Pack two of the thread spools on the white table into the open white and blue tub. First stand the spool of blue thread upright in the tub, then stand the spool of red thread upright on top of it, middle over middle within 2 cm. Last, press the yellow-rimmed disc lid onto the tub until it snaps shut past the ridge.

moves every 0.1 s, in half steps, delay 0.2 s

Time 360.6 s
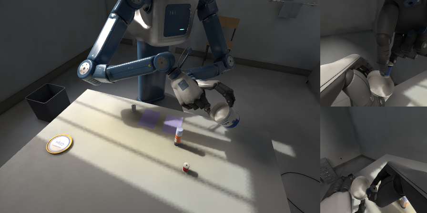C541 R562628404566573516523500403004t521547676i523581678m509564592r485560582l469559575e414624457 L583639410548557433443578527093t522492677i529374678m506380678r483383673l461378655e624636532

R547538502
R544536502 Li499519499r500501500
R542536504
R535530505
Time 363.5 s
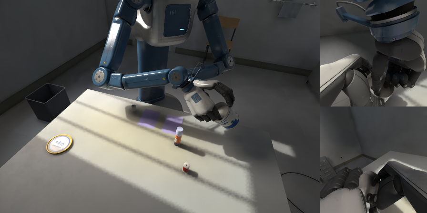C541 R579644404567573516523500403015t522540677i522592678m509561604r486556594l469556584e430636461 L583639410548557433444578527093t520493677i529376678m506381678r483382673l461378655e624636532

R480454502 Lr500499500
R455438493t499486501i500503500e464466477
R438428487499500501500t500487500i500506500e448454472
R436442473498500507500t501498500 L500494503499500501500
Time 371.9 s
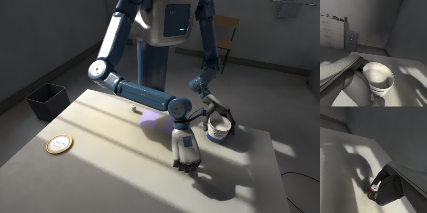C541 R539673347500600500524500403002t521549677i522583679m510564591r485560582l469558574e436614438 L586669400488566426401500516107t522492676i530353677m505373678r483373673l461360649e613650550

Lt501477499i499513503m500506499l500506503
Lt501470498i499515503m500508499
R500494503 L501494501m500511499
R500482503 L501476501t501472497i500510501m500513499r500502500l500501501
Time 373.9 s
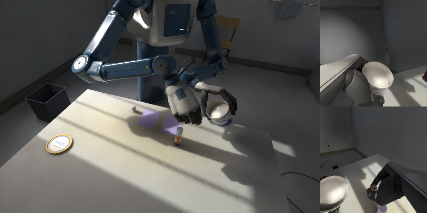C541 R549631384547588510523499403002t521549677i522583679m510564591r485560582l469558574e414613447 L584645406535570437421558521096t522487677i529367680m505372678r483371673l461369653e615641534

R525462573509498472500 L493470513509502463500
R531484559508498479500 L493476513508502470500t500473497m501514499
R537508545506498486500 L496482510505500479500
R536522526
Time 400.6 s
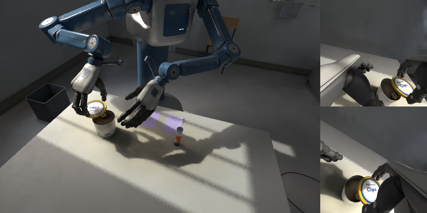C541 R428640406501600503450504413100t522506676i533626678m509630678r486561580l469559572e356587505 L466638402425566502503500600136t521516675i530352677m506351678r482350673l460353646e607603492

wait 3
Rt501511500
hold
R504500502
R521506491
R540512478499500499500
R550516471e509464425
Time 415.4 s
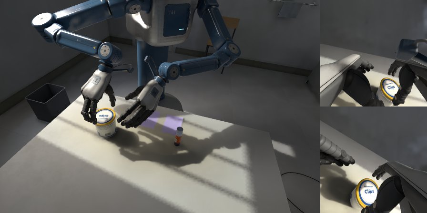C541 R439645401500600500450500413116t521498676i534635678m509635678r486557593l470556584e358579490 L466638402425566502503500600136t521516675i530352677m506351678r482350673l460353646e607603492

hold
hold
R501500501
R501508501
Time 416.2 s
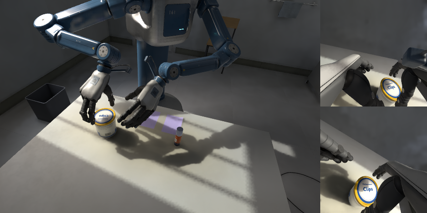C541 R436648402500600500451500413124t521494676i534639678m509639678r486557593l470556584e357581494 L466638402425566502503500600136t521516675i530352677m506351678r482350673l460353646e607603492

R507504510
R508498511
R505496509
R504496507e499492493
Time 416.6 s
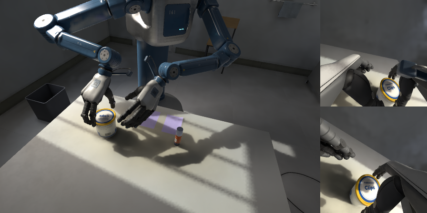C541 R437651403500600500450500413124t521494676i534639678m509639678r486557593l470556584e357581493 L466638402425566502503500600136t521516675i530352677m506351678r482350673l460353646e607603492

R504496507
R500498503i500497500
R496496496i500497501
R493496493i500497501
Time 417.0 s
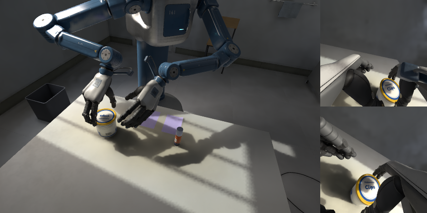C541 R438651404500600499450499413125t521494676i534641678m509639678r486557593l470556584e357581493 L466639402425566502503500600136t521516675i530352677m506351678r482350673l460353646e607603492

R493494493
R494488497i500501500
R497478500
R501472499
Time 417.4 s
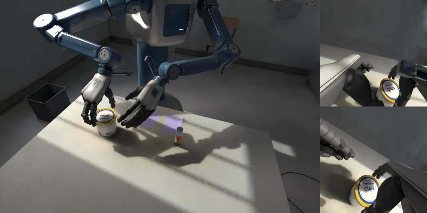C541 R437651403500600500450500413123t521494676i534638679m509639678r486557593l470556584e357581493 L466638402425566502503500600136t521516675i530352677m506351678r482350673l460353646e607603492

R506474497
R511480495
R516486493e505474468
R511490495
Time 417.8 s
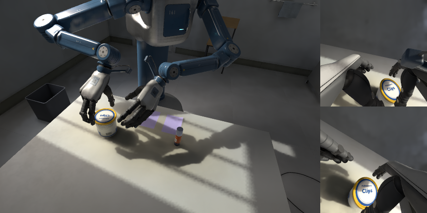C541 R437647402500600500450500413124t521494676i534639678m509639678r486557593l470556584e357581493 L466638402425566502503500600136t521516675i530352677m506351678r482350673l460353646e607603492

hold
hold
hold
hold
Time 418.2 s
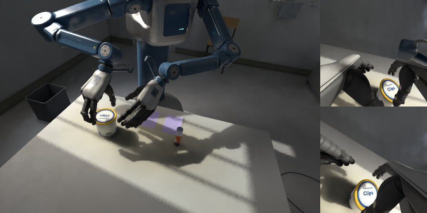C541 R439645401500600500450500413124t521494676i534639678m509639678r486557593l470556584e358578489 L466639402425566502503500600136t521516675i530352677m506351678r482350673l460353646e607602492

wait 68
R503498503t500505500i500499499m500497500
R503500503t500508500i500495499m500493500
R501500504t500511501i500492500m500490501
R503500506t500511500i500490500m500489500
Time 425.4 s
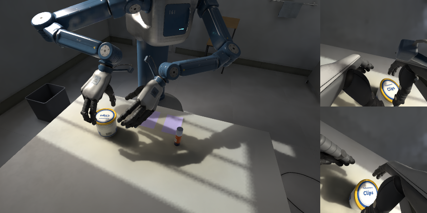C541 R439645401500600500450500413120t521497676i534638678m509638678r486557593l470556584e358578489 L466638402425566502503500600136t521516675i530352677m506351678r482350673l460353646e607602492

R503500506t500511500i500490500m500489500
R503500506t500504500i500490500m500495500
R501500504t500503500i500495500m500495500
R501500504t500502500m500499500
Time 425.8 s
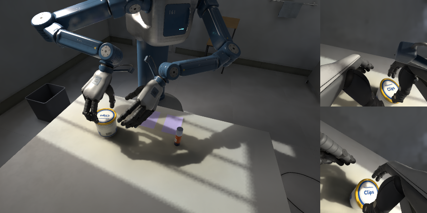C541 R439646401500600499450499413093t521510676i534625678m509624678r486557593l470556584e358578489 L466638402425566502503500600136t521516675i530352677m506351678r482350673l460353646e607602492

R501500504t501512500i500496500m500494499r500500498l500500498
Rt500501500i500498500m500498500r500500501l500500501
R503500506t500505500i500495500m500496500r499500500l501500500
Rt500496500i500501500m500501500r500500501l500500501
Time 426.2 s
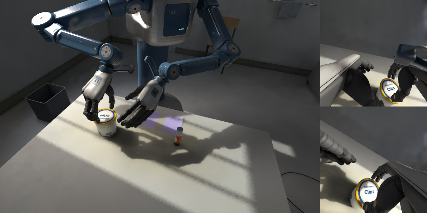C541 R439647402500600500450500413081t522517677i533620678m509619677r486557593l470556583e358578489 L466638402425566502503500600136t521516675i530352677m506351678r482350673l460353646e607602492

R501506504i500501500m500501500
R500510503t500497500
R500516503
R500514503
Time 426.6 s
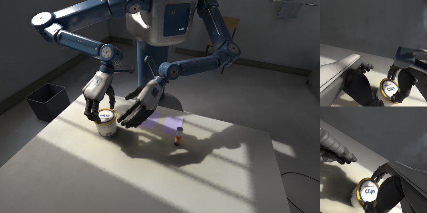C541 R440648402500600500450500413084t522514677i534620678m509619678r486557594l469556584e358578489 L466638402425566502503500600136t521516675i530352677m506351678r482350673l460353646e607602492

R501518504
R500524506m500501501
R498530504e500496494
R500534506i501501501
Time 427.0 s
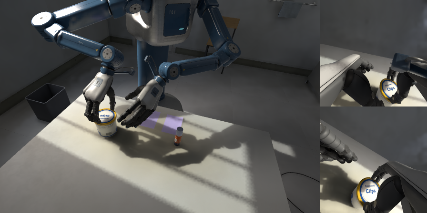C541 R440649402499600498450498413084t521513676i533619678m509619677r486557594l469556584e358578488 L466638402425566502503500600136t521516675i530352677m506351678r482350673l460353646e607602492

Rm500502502
hold
R497536506
Rt502500501
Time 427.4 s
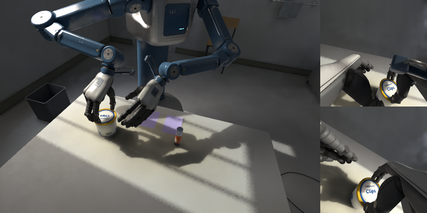C541 R440649401499600497450497413084t520513676i533619678m508619677r486557594l469556584e358577488 L466638402425566502503500600136t521516675i530352677m506351678r482350673l460353646e607602492

Rm501503502
Rt503501501i502503500
R498536507
Rm501504503
Rt503502501i502504501
Rt504502501m501505503
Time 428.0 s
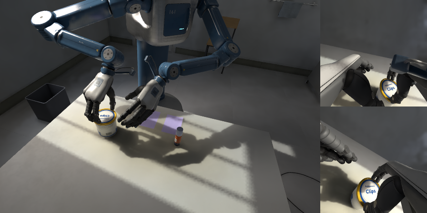C541 R440649401499600497450497413084t520513677i533618678m509618677r486557594l469556584e358577488 L466638402425566502503500600136t521516675i530352677m506351678r482350673l460353646e607602492

hold
Ri502504500
R498532504m501505502
R500520503503500497500t504501500
R500504503500500497500t504498500i501506500m501509502
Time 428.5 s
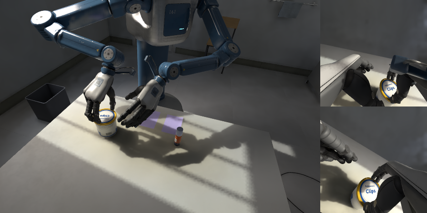C541 R440649402499600497450497413084t521513677i534619678m509619678r486557594l469556584e358577487 L466638402425566502503500600136t521516675i530352677m506351678r482350673l460353646e607602492

R500482503t504494500i499506500m501514502
R500458503497500497500t504489500i498506499m501519501e497502511
R494430506496500496500t500488500i498507500m500513500
R484418512495500491500t498493500i499505500m499502499
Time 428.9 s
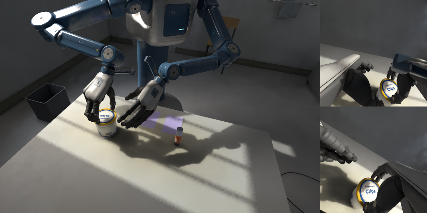C541 R440649401499600497450497413089t522513677i536624678m509621678r486557594l469556584e358578488 L466639401425566502503500600136t521516675i530352677m506351678r482350673l460353646e607603492

R466428519493500484500t497498500m499496499e488548592
R453444523492500480500
R444454526489500477500
R440452527486500474500
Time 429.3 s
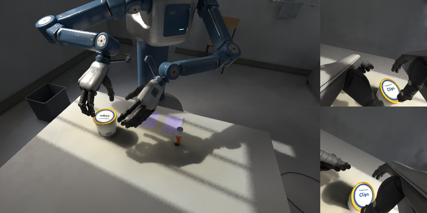C541 R437634403505600494450497413112t523500677i533632678m509634678r486557594l469556584e357584499 L466638402424566502503500600136t521516675i530352677m506351678r482350673l460353646e607603492

R436450531486500471500
R439452528486500474500e523552622
R447460526488500479500
R464474518492500486500
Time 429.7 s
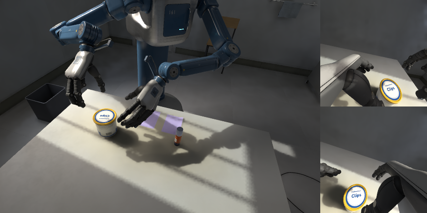C541 R426625407522597487450500413110t522501677i533632678m509633678r486557594l469556584e358599527 L466638402425566502503500600136t521516675i530352677m506351678r482350673l460353646e607603492

R483488508
hold
hold
hold
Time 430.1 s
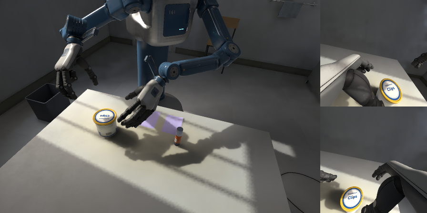C541 R419619411533593481451500413110t521501677i533632678m509632678r486557594l469556584e362604541 L466638402425566502503500600136t521516675i530352677m506351678r482350673l460353646e607603492

hold
hold
R501498504
hold
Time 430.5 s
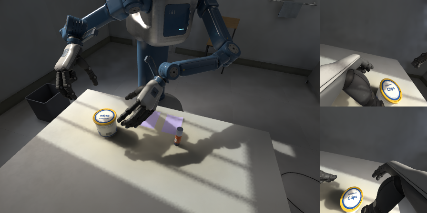C541 R419619410533593481450500413110t521501677i533632678m509632678r486557594l469556584e362604541 L466638402425566502503500600136t521516675i530352677m506351678r482350673l460353646e607603492

R500498503
hold
hold
hold
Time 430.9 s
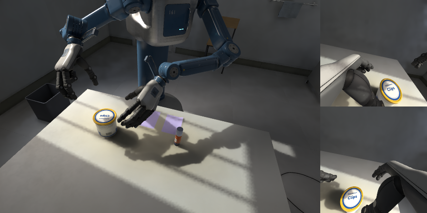C541 R419619411533593481450500413110t521501677i533632678m509632678r486557594l469556584e362604541 L466638402425566502503500600136t521516675i530352677m506351678r482350673l460353646e607603492

hold
hold
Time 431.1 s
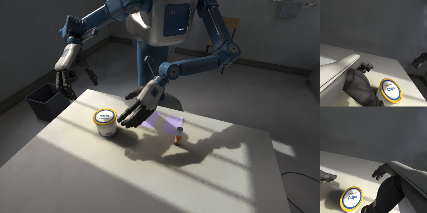C541 R419619410533593481450500413110t521501677i533632678m509632678r486557594l469556584e362604541 L466638402425566502503500600136t521516675i530352677m506351678r482350673l460353646e607603492

hold
hold
hold
hold
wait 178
done
